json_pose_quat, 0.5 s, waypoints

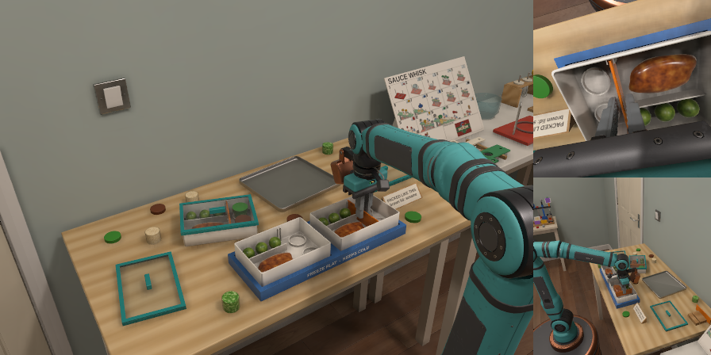R 499 -151 59, 1 0 -100, 0 100 0, 14. Base. Camera -297 609 812, 74 -43 -51, -52 -85 -4
{"arm": {"position": [0.499, -0.151, 0.059], "rotation": [0.005, 0.000, 1.000, -0.002], "gripper": 0.014}, "base": [0.000, 0.000, 0.000]}

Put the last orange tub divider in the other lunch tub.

{"arm": {"position": [0.509, -0.160, 0.090], "rotation": [0.004, -0.021, 1.000, -0.003]}}
